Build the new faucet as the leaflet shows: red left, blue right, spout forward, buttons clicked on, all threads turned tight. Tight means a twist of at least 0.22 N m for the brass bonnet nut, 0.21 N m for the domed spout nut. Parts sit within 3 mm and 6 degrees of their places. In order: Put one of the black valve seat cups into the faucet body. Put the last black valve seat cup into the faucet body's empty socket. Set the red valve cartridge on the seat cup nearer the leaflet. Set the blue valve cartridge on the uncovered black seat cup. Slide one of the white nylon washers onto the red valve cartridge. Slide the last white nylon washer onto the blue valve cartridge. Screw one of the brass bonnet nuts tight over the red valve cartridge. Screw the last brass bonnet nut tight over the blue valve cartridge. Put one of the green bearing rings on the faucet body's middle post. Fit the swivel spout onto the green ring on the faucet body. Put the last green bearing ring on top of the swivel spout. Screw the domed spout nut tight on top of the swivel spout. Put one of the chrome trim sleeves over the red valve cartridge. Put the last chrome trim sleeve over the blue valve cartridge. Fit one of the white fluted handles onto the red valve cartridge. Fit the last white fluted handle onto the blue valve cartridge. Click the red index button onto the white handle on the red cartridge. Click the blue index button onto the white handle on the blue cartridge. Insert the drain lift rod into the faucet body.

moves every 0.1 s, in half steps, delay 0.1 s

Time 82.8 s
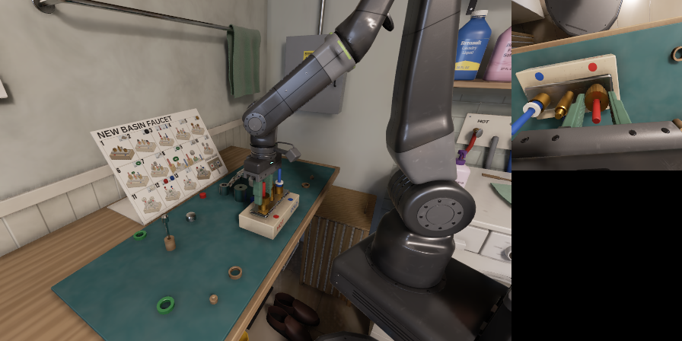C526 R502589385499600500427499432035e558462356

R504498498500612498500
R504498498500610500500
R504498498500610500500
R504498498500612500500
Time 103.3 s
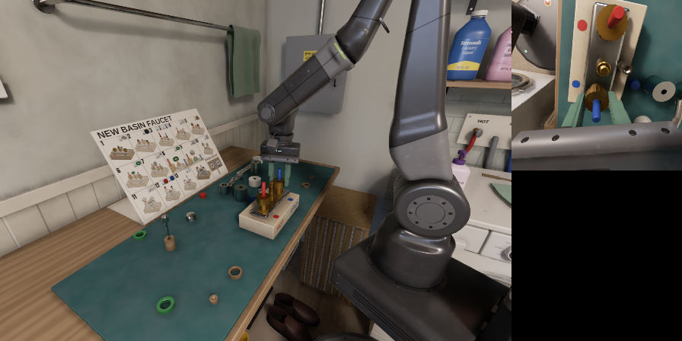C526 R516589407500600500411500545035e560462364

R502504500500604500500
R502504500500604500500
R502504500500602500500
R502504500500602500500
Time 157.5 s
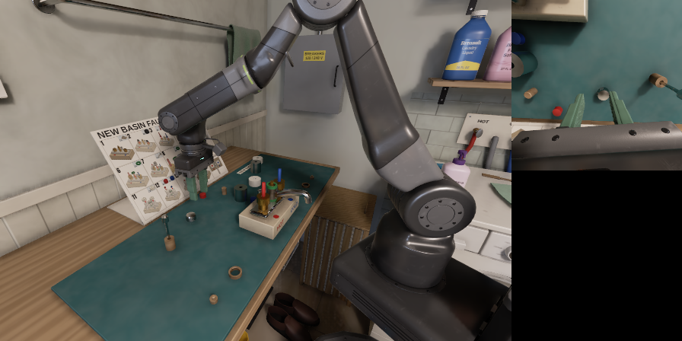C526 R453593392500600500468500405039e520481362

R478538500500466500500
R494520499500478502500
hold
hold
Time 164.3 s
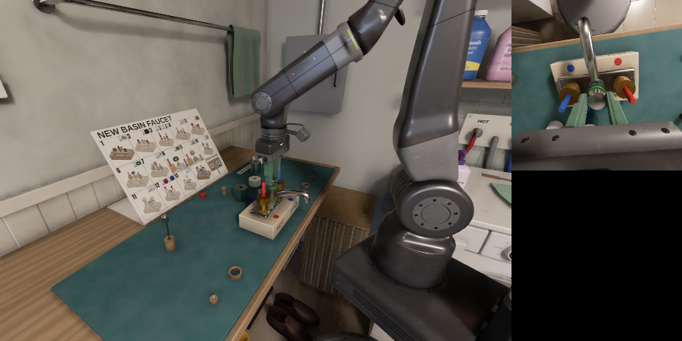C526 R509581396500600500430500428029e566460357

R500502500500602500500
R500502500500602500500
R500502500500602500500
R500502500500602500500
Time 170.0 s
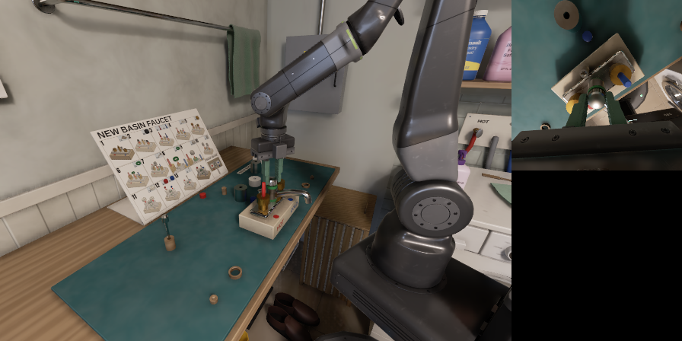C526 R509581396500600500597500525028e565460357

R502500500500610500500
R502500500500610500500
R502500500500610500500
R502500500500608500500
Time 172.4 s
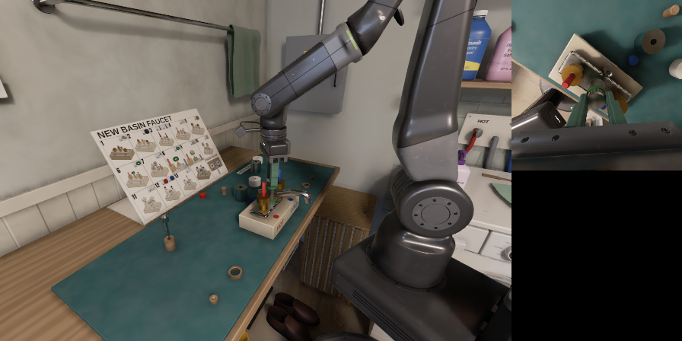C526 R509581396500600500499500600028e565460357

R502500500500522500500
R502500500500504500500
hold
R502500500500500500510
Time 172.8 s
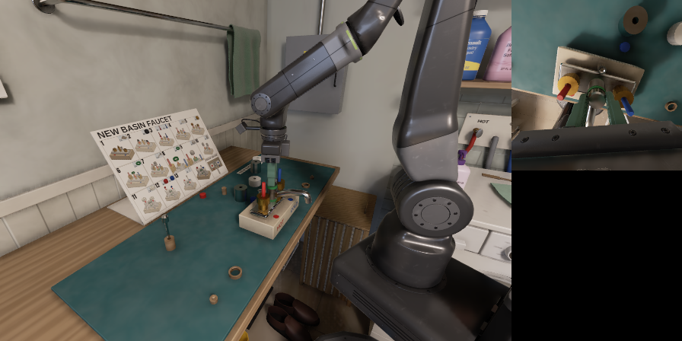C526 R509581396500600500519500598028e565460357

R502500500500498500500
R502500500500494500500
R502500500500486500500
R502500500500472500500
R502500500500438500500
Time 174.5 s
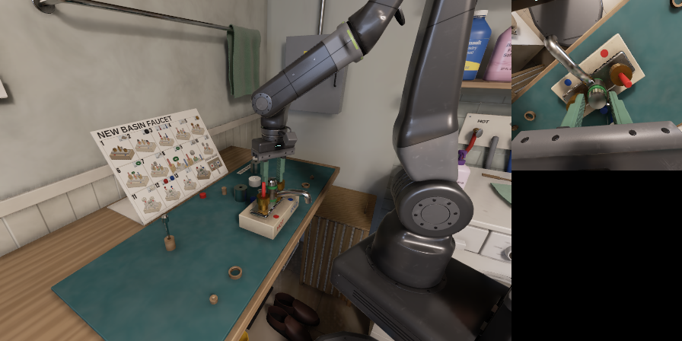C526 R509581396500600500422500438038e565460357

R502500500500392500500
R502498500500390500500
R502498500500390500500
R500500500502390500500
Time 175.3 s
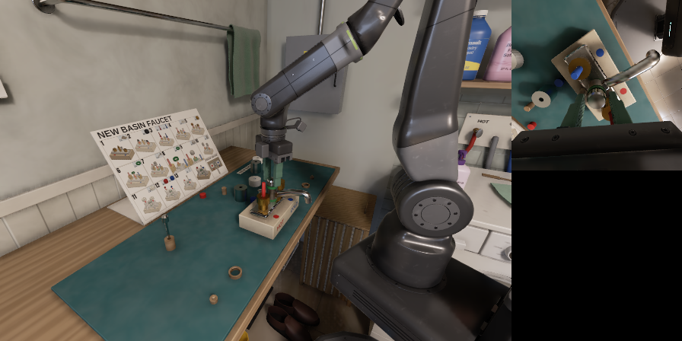C526 R509582396500600500568500427038e565460357

R502498498500390500500
R500498500500392500500
R500500500500392500500
R502500500500390500500
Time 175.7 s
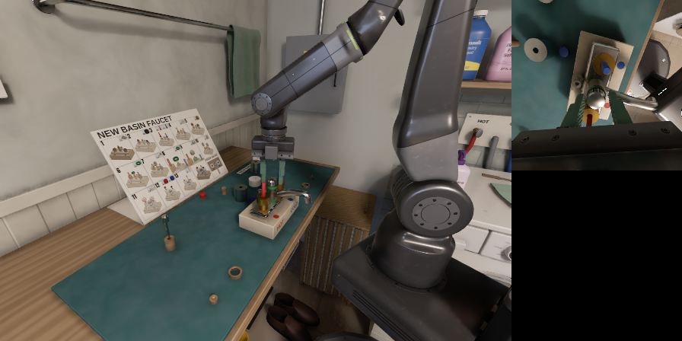C526 R509581396500600500600500501038e565460357

R502500500500390500500
R502498500500390500500
R500498500500398500462
R500500500500440500500
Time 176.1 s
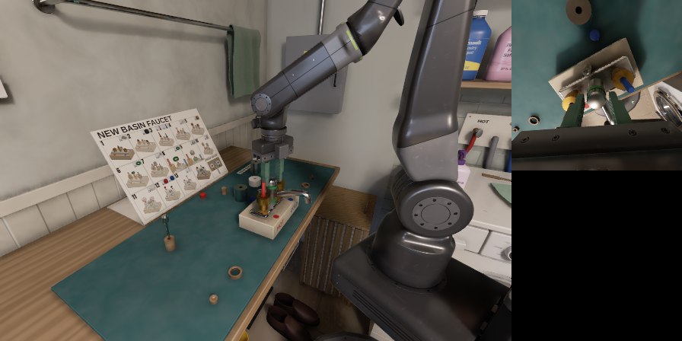C526 R509581396500600500567500574038e565460357

R502500500500484500500
R502500500500510500500
R502498500500528500500
R502498500500562500500
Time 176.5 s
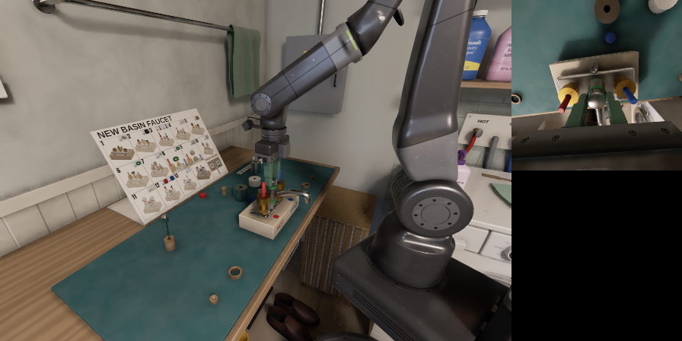C526 R509582396501600500559499581029e565460357

R502498500500592500500
R502498500500606502500
R502498500500610502500
R502498500500610500500
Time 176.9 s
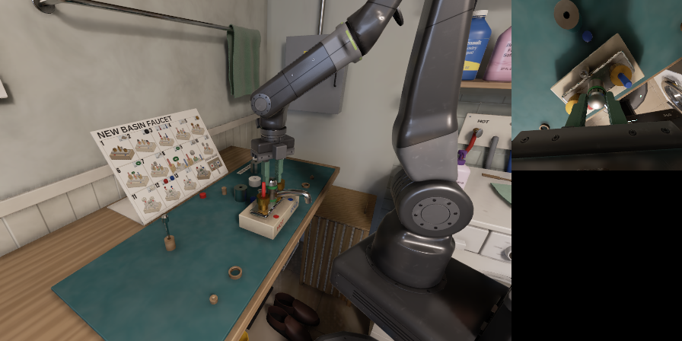C526 R509582396500600500597500525029e565460357

R502498500500610500500
R502498500500610500500
R502498500500610500500
R502498500500608500500
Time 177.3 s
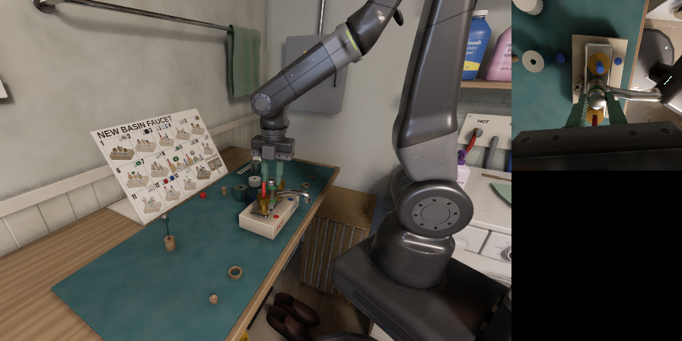C526 R509582396500600500584500445029e565460357

R502498500500608500500
R502498500500610500500
R502498500500610500500
R502498500500610500500
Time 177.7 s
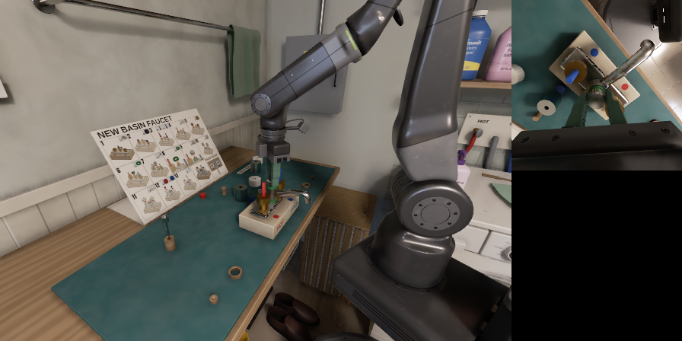C526 R509582396500600500517500401029e565460357

R502498500500610500500
R502498500500610500500
R502498500500610500500
R502498500500610500500
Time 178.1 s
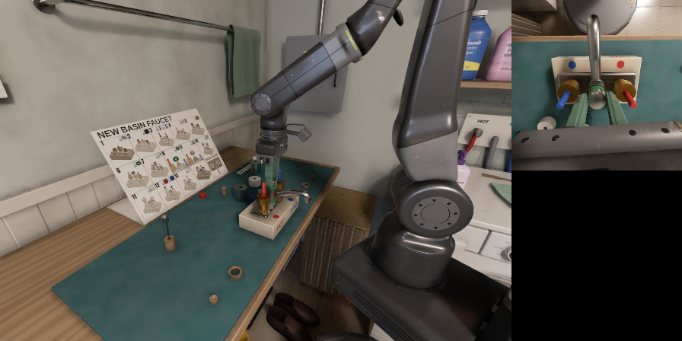C526 R509582396500600500438500421029e565460357

R502498500500608500500
R502498500500608500500
R502498500500610500500
R502498500500610500500
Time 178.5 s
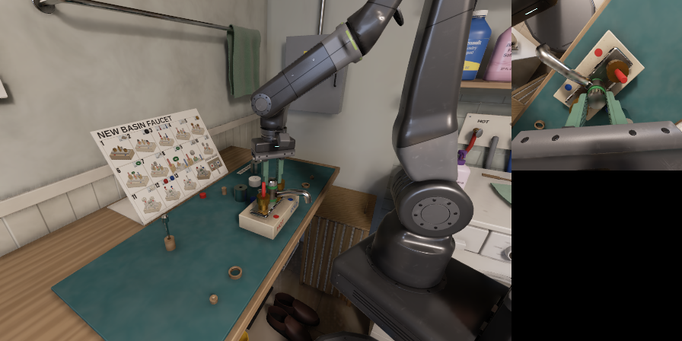C526 R509582396500600500400500492029e565460357

R502498500500610500500
R502498500500610500500
R502498500500610500500
R502498500500608500500
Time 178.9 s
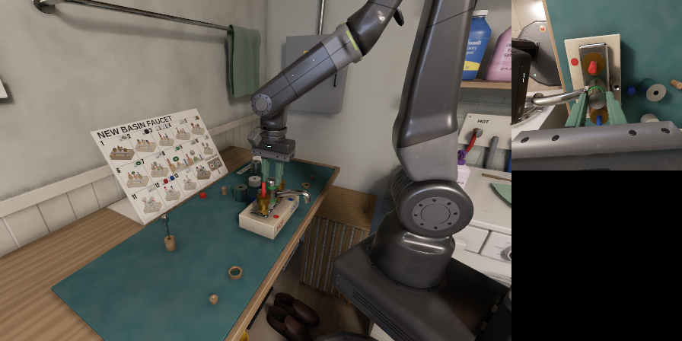C526 R509582396500600500427500568029e565460357

R502498500500608500500
R502498500500610500500
R502498500500602500500
R502498500500564500500
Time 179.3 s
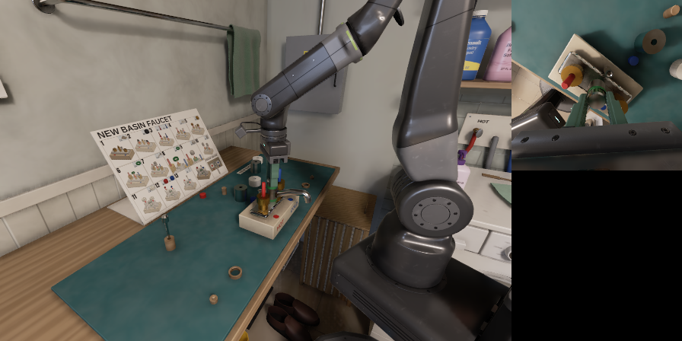C526 R509582396500600500500500600029e565460357

R502498500500524500500
hold
hold
R502498500500496500510
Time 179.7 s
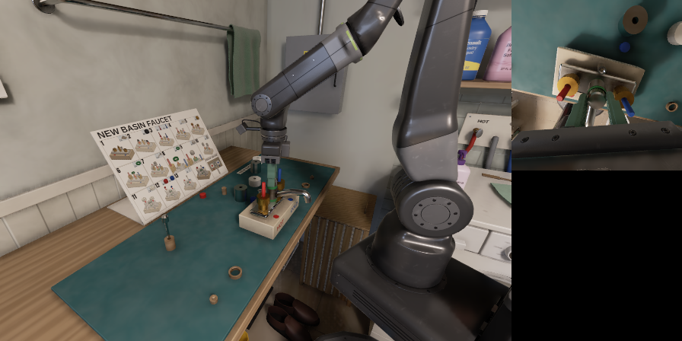C526 R509582396500600500519500598029e565460357

R502498500500494500509
R502498500500486500500
R502498500500472500500
R502498500500440500500
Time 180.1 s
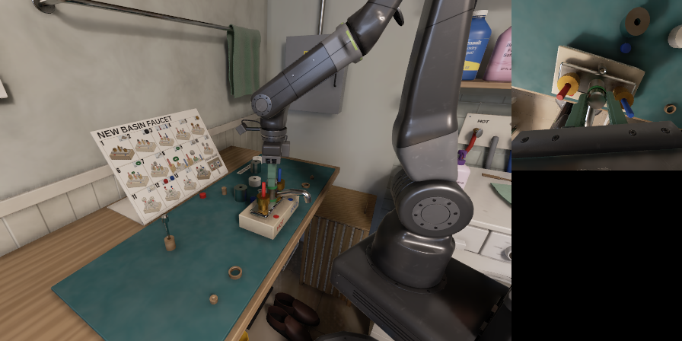C526 R509582396500600500510500599038e565460357

R502500500500408500500
R502500500500394500500
R500500500500392500500
R500500500500392500500
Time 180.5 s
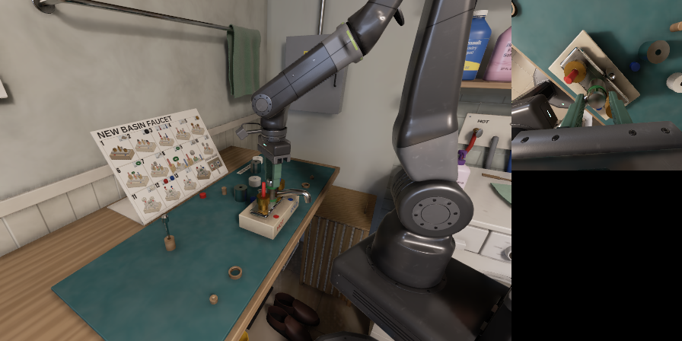C526 R509582396500600500446500584038e565460357

R502500500500392500500
R502498498500392500500
R502498498500394500500
R502500500500394500500
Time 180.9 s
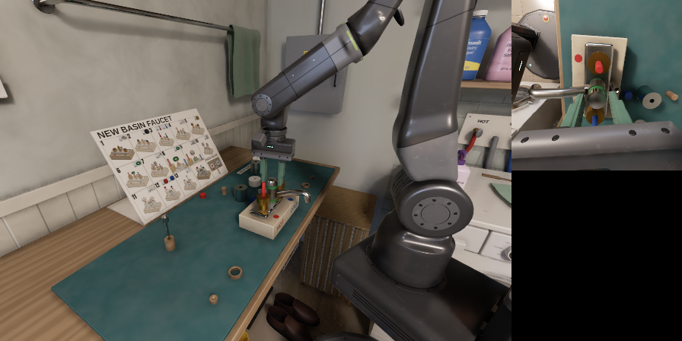C526 R509582396500600500402500518038e565460357

R500500500500392500500
R500500500500392500500
R502498500500392500500
R502498500500392500500
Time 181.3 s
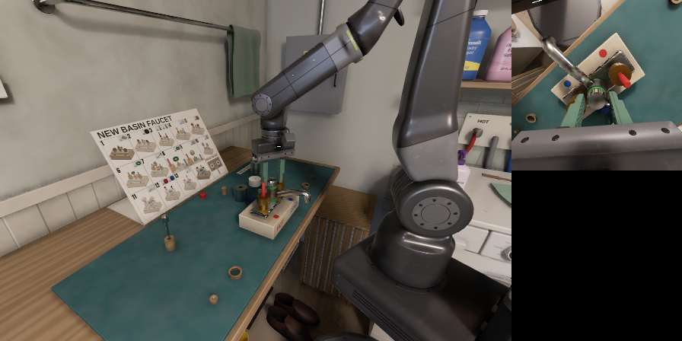C526 R509582396500600500419500441038e565460357

R502500500500392500500
R500500500500392500500
R500500500500392500500
R502498500500392500500
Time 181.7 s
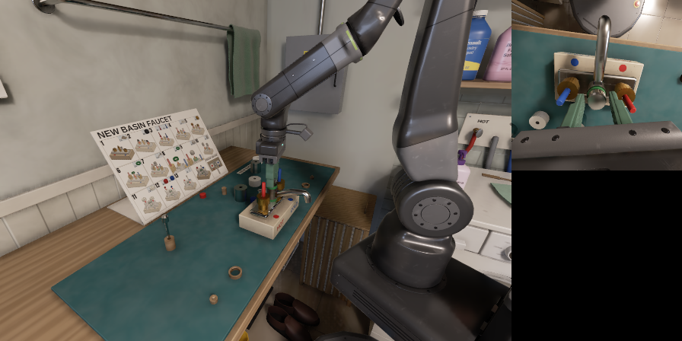C526 R509582396500600500488500401038e565460357

R502498500500392500500
R502500500500392500500
R500500500502392500500
R500500500500392500500
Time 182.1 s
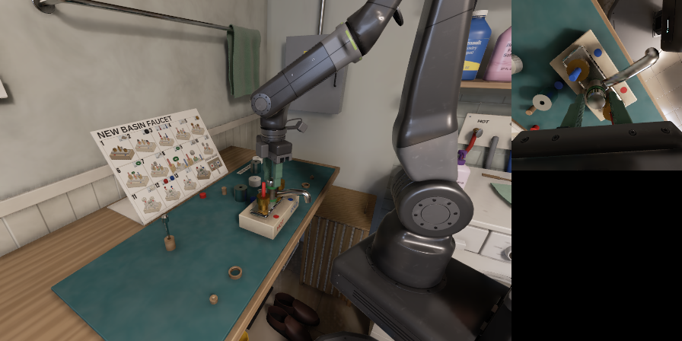C526 R509582396500600500565499424038e565460357

R502498500500392500500
R502500500500394502500
R502500498500392502500
R502498500500392500500
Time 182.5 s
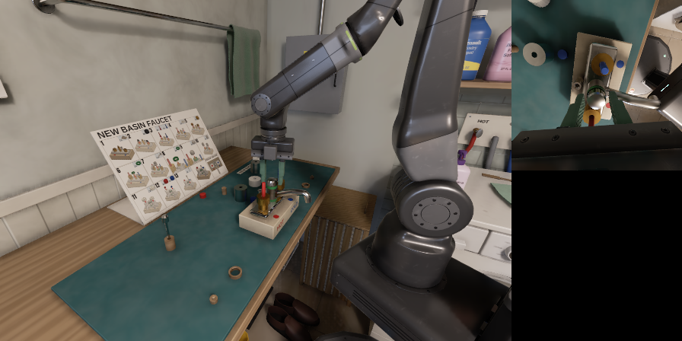C526 R509582396500600500600500494038e565460357

R502498500500400500462
R500500500500440500500
R500500500500484500500
R500500500500510500500
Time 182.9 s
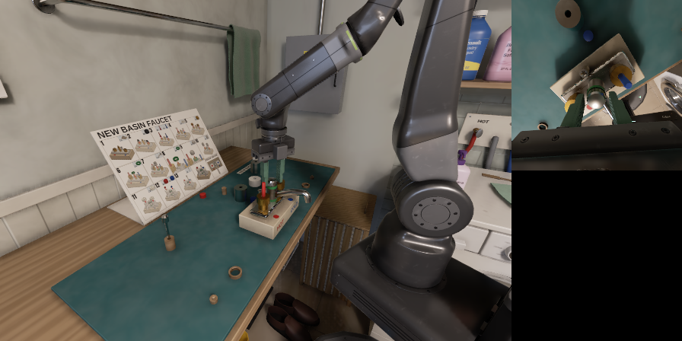C526 R509582396500600500587500549036e565460357

R502500500500528500500
R502500500500562500500
R502500500500594500500
R502500500500606500500
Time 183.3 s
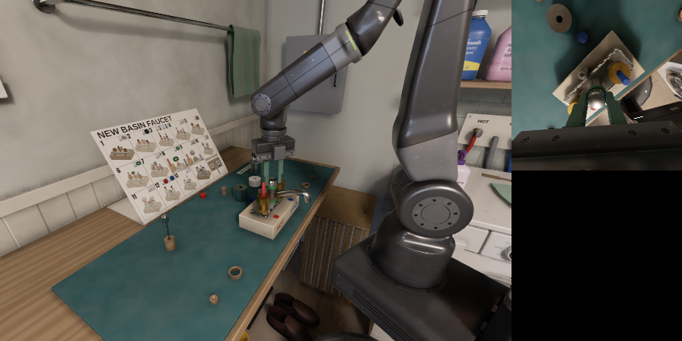C526 R509582396500600500599500517028e565460357

R502500500500608500500
R502500500500610500500
R502500500500610500500
R502500500500610500500
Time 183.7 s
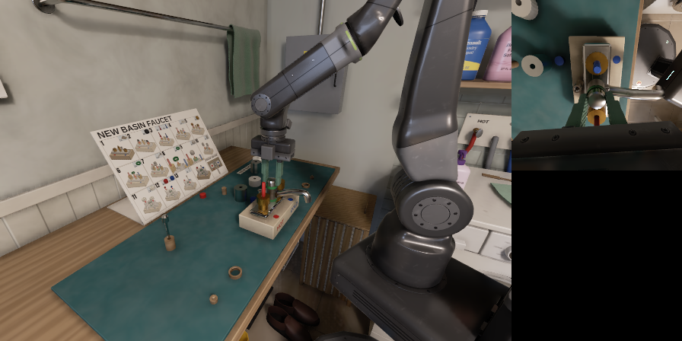C526 R509582396500600500580500439028e565460357

R502500500500610500500
R502500500500610500500
R502500500500608500500
R502500500500608500500
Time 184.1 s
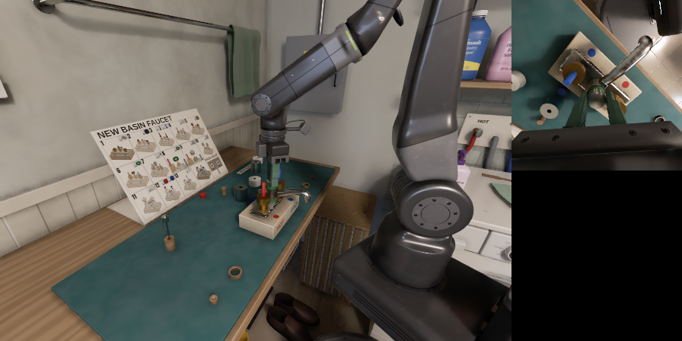C526 R509582396500600500509500400028e565460357

R502500500500610500500
R502500500500610500500
R502500500500610500500
R502500500500610500500
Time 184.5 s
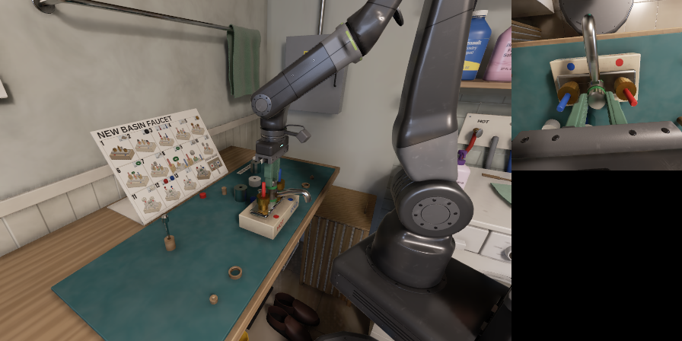C526 R509582396500600500433500426028e565460357

R502500500500602500500
R502500500500564500500
R502500500500524500500
hold
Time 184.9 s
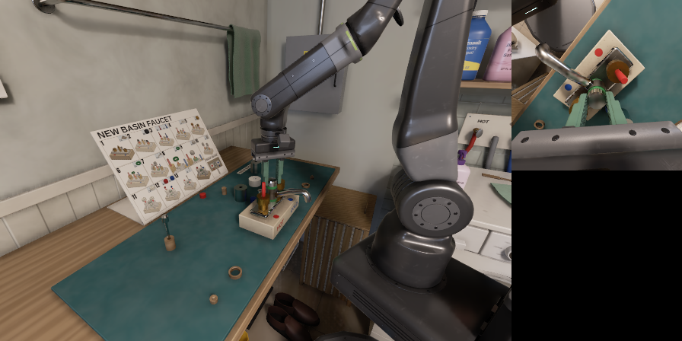C526 R509582396500600500403500474028e565460357

R502498500500504500500
hold
R502498500500504500510
R502498500500504500509
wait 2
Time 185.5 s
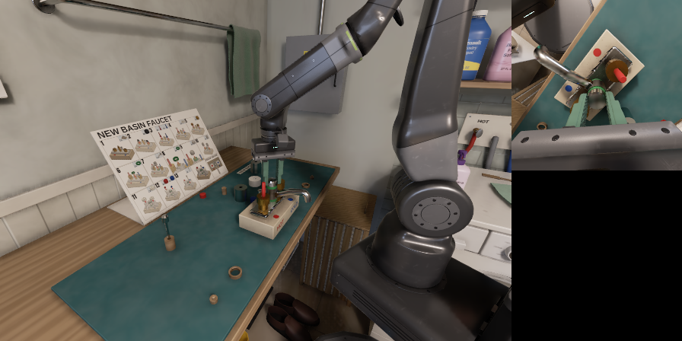C526 R509582396500600500403500475034e565460357

hold
hold
hold
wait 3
R500502500
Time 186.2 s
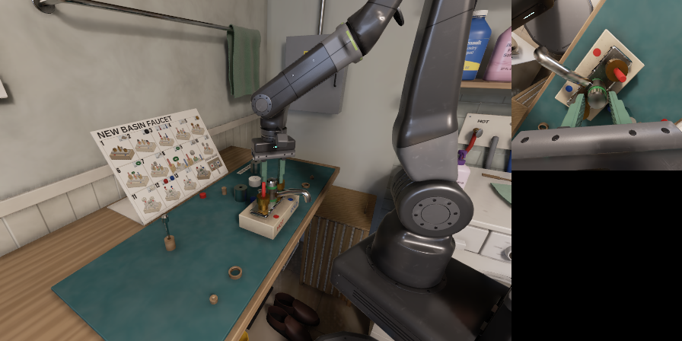C526 R509582396500600500403500477037e565460357

hold
hold
hold
R502478500
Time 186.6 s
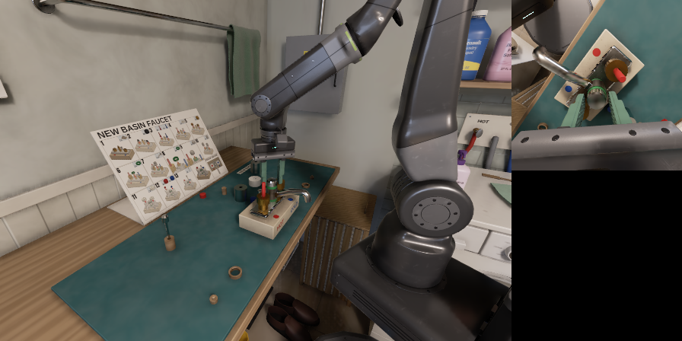C526 R509582396500600500403500477037e565460357

R498458504500500500518
R480454520
R460464542
R444490559
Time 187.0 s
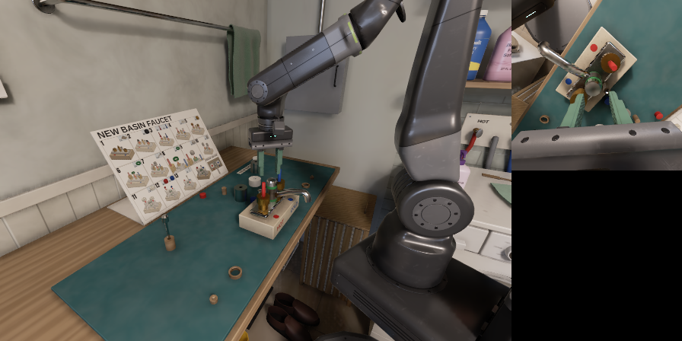C526 R504573401500600500403500477055e566460358

R437516566
R437534566
R442546563
R451556552
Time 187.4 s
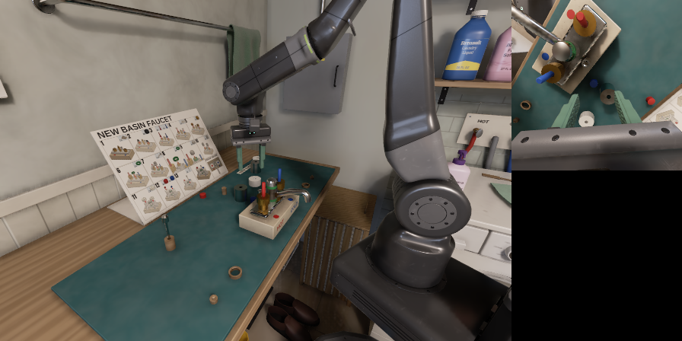C526 R491580415500600500403500477055e548466368

R462560541
R478554524
R491542511
R500522502
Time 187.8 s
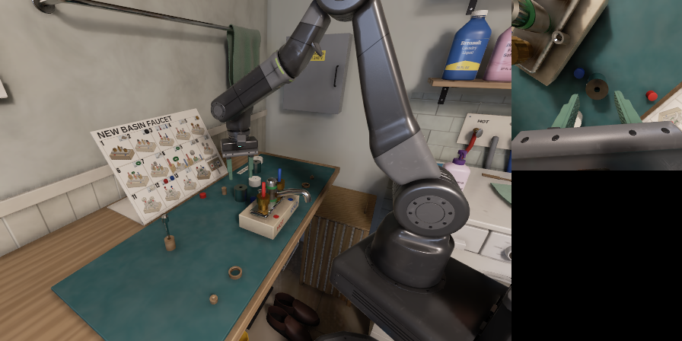C526 R484592421500600500403500477055e537473375

R502506500
hold
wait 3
R504498498
hold
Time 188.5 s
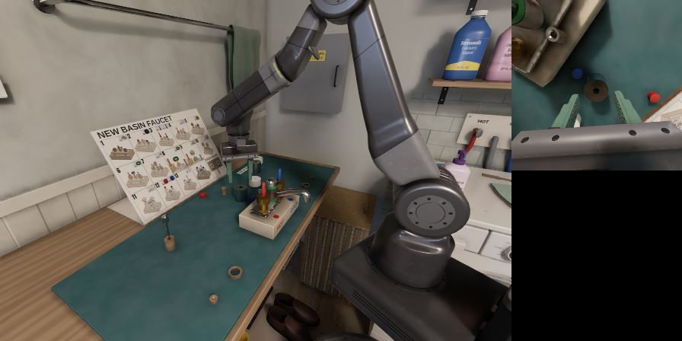C526 R484593421500600500403500477055e537473375

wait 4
R502498498
hold
hold
R502514498
R504530498
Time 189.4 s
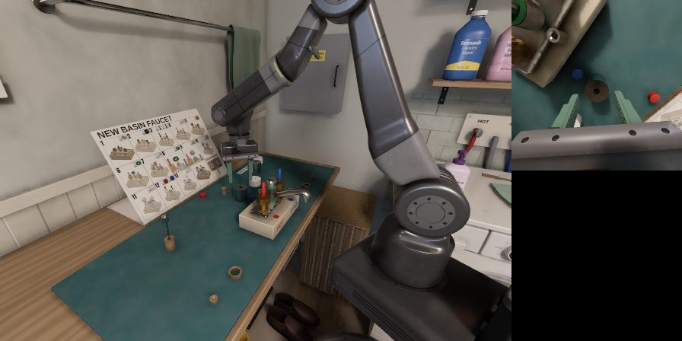C526 R485594421500600500403500477055e536473375

R502538500
R502536500
R502532498
R502524498
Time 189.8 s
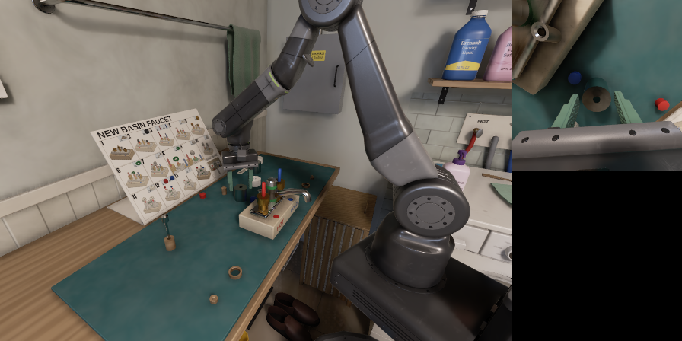C526 R485602421500600500403500477055e532476378

R502512498500498502500
hold
R504496500500500500500
R502498500500500500460
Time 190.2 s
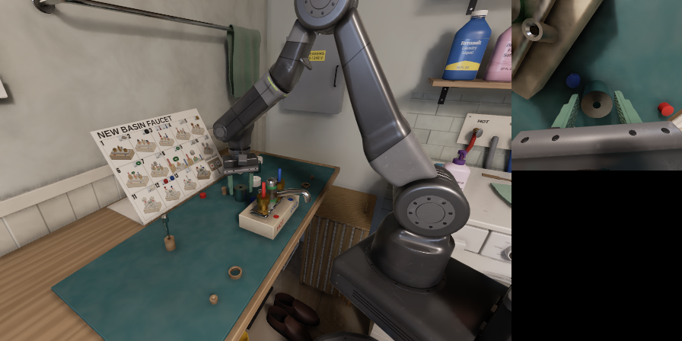C526 R485604421500600500403500476055e531477378

R502498500500500500460
R502498498500500500460
R502498498500500500460
R502498498500500500490
R502498500500500500490
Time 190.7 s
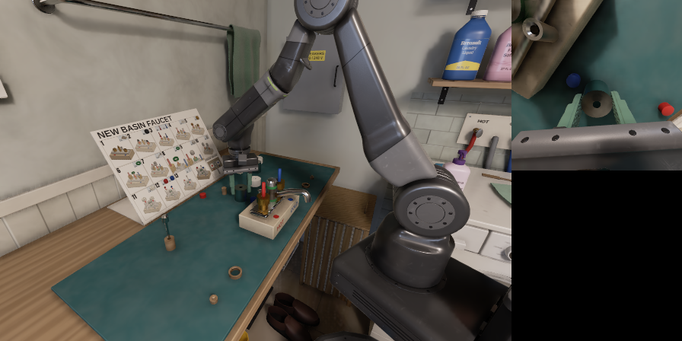C526 R485604421500600500403500476044e531477378

R502498500500500500490
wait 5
R502478498
R505456494
R509434487
R514418477
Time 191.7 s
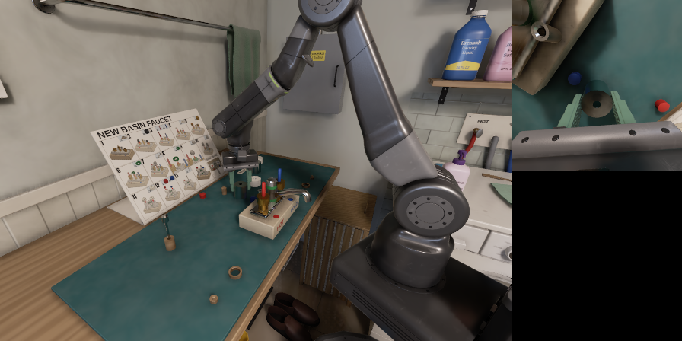C526 R485598420500600500403500476044e536473375

R520412464
R527416450
R532422441
R534430435
